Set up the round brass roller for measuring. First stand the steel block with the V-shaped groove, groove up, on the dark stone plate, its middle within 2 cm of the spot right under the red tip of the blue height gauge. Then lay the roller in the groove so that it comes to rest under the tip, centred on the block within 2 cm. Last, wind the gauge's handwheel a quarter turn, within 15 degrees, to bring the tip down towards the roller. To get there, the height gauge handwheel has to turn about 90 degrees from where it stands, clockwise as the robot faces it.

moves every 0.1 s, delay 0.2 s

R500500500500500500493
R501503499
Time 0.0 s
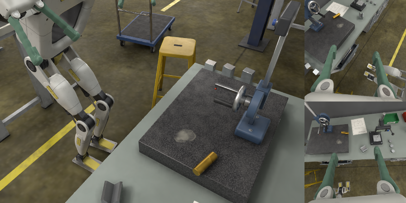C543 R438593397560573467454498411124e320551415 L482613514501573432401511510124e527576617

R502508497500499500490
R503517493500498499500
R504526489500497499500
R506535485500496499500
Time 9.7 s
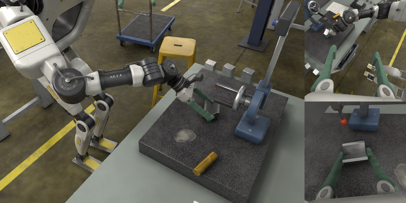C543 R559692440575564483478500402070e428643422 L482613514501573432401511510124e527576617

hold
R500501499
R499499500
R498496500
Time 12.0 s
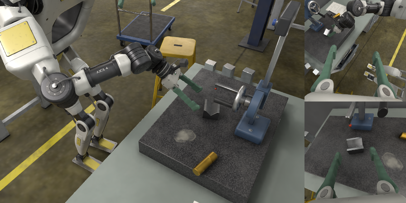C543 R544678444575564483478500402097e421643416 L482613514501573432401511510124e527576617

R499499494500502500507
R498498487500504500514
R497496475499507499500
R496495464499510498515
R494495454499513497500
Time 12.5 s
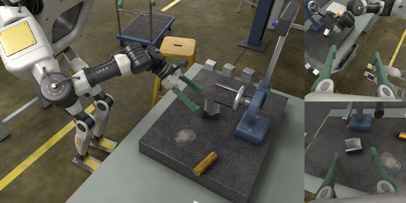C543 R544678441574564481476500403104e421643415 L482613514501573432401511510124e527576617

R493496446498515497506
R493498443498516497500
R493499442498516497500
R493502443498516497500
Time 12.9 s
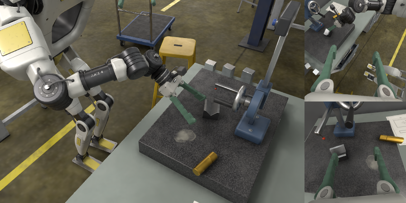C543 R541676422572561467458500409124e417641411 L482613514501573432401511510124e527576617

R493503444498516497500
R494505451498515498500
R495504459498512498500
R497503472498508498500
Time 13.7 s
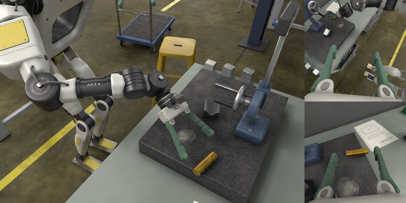C543 R537678384558555440428500430124e414637407 L482613514501573432401511510124e527576617

R500500500
hold
hold
hold
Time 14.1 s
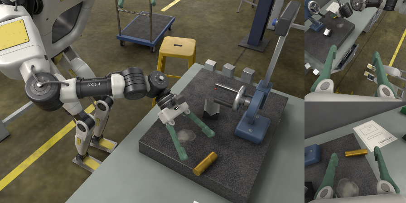C543 R537678383558555439427500431124e414637407 L482613514501573432401511510124e527576617

R502504498
R505508495
R509514491
R512518488
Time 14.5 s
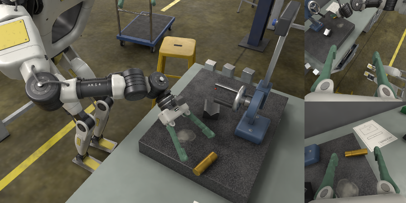C543 R538680383558555439427500431124e415637407 L482613514501573432401511510124e527576617

R511519488
R509517491
R505512495
R501508498500500500460
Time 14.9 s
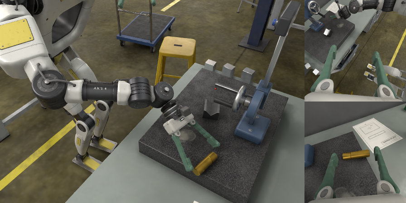C543 R543688378557555439427500431124e419637410 L482613514501573432401511510124e527576617

R500504500500500500460
R500503500500500500460
R500501500500500500460
R500501501500500500460
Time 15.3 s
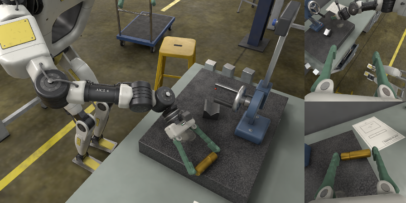C543 R543690377557555439427500431100e419637410 L482613514501573432401511510124e527576617

R500501501500500500490
R500501501500500500490
R500501501500500500490
hold
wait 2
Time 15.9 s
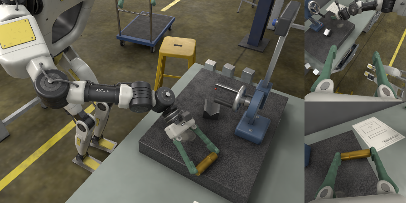C543 R543690377558554439427500432100e419637410 L482613514501573432401511510124e527576617

R500498501
R500495503500499500500
R501490508500498500500
R501485515500496500500
R502483526500493500500
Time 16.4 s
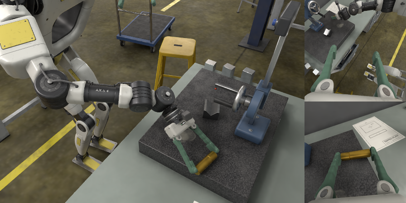C543 R543690378558555439428500431100e419637410 L482613514501573432401511510124e527576617

R502482534501491500500
R505483542501489501500
R508484547501488501500
R511485550500487501500
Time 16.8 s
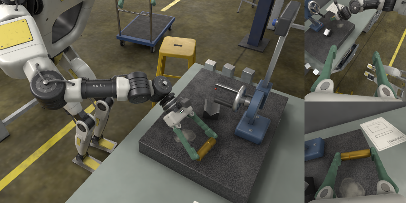C543 R544683390564556447436500423100e417636408 L482613514501573432401511510124e527576617

R513485549500487501500
R515486549501487501500
R515489549501487501500
R515493549501487500500
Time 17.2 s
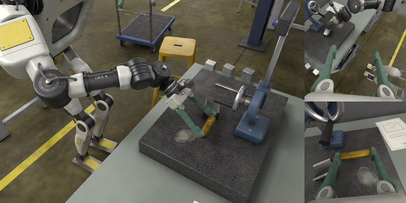C543 R550677414572558462454499411100e421636411 L482613514501573432401511510124e527576617

R515496547501488500500
R513499541501489501500
R511501534501491501500
R507502523500494500500
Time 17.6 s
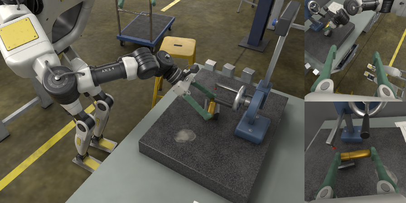C543 R556676433577559476471500404100e426636415 L482613514501573432401511510124e527576617

R504502515500496500500
R501500507
hold
hold
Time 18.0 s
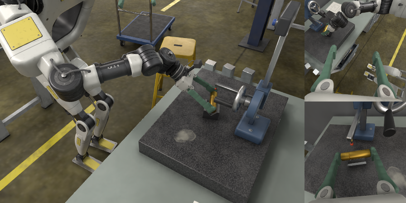C543 R558677441578560481477500403100e429636418 L482613514501573432401511510124e527576617

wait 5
R499503500
R498507500
R498511500500500499500
R499511500
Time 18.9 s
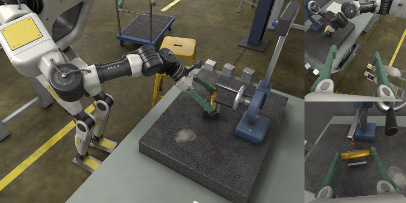C543 R558679441578560481477500403100e428637418 L482613514501573432401511510124e527576617

R500509500
R500504500
hold
hold
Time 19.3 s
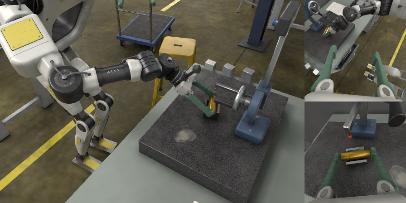C543 R558683440578559481477500403100e428638418 L482613514501573432401511510124e527576617

hold
R499502500500499501524
hold
hold
hold
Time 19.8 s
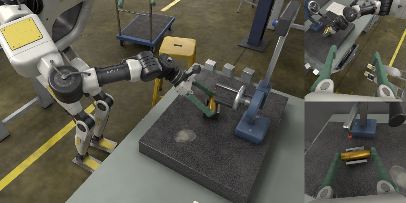C543 R558683440578559482478500403102e428638418 L482613514501573432401511510124e527576617

hold
hold
R500498500
R499496501
R496492501
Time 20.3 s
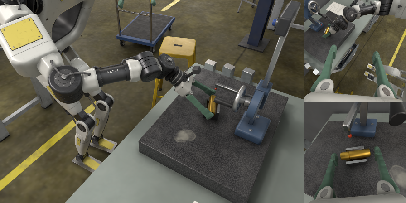C543 R558683440578560482478500402124e428638418 L482613514501573432401511510124e527576617

R492488502
R486483503
R481480504
R478480505
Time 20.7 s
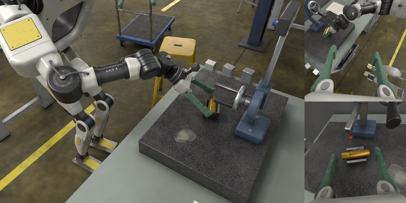C543 R555679441578560482478500402124e426637416 L482613514501573432401511510124e527576617

R478483505
R482488504
R487493503
R493496502
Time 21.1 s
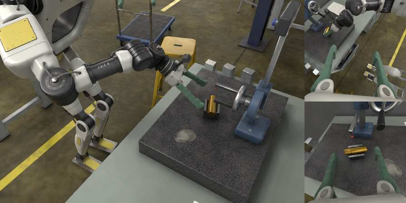C543 R547672443579559482478500402124e423637413 L482613514501573432401511510124e527576617

R497499501
hold
hold
hold
